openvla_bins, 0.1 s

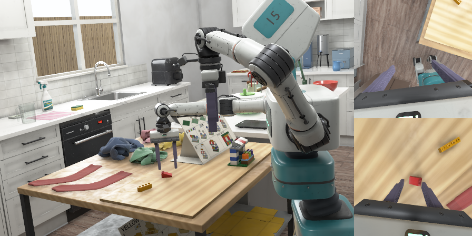R -42 218 1910, 9 98 20, -100 9 0, 62. L 113 15 1298, 8 98 20, 12 -21 97, 128. Base. Camera 657, -8 -98 -20

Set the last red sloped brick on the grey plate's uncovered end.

127 129 128 128 128 128 123 128 128 128 128 128 128 255 128 128 128
